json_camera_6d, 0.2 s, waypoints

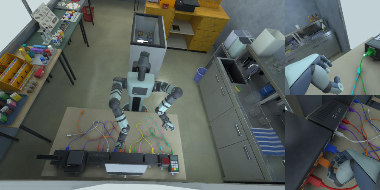R -202 504 1206, 31 84 45, -91 12 39, 0, tips 12 31 90, 16 44 92, 5 37 52, -8 36 47. L 258 347 1258, -12 85 51, -99 -8 -9, 22, tips 14 -16 90, 14 -63 91, 6 -36 62, -8 -34 56. Base. Camera 1336, 12 -55 -83
{"right": {"position": [-0.202, 0.504, 1.206], "rotation": [-0.269, 0.532, -0.803, -0.913, 0.123, 0.388], "gripper": 0.000, "thumb": [0.012, 0.031, 0.090], "index": [0.016, 0.044, 0.092], "middle": [0.005, 0.037, 0.052], "ring": [-0.008, 0.036, 0.047]}, "left": {"position": [0.258, 0.347, 1.258], "rotation": [0.032, 0.521, -0.853, -0.993, -0.084, -0.088], "gripper": 0.022, "thumb": [0.014, -0.016, 0.090], "index": [0.014, -0.063, 0.091], "middle": [0.006, -0.036, 0.062], "ring": [-0.008, -0.034, 0.056]}, "base": [0.000, 0.000, 0.000]}

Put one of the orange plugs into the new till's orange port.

{"right": {"position": [-0.202, 0.511, 1.199], "rotation": [-0.266, 0.524, -0.809, -0.914, 0.130, 0.385], "gripper": 0.000, "thumb": [0.016, 0.044, 0.083], "index": [0.019, 0.030, 0.082], "middle": [0.005, 0.038, 0.053], "ring": [-0.008, 0.036, 0.047]}, "left": {"position": [0.258, 0.348, 1.258], "rotation": [0.032, 0.522, -0.853, -0.992, -0.084, -0.089], "gripper": 0.022, "thumb": [0.014, -0.016, 0.090], "index": [0.014, -0.064, 0.091], "middle": [0.006, -0.036, 0.062], "ring": [-0.008, -0.034, 0.056]}, "base": [0.000, 0.000, 0.000]}
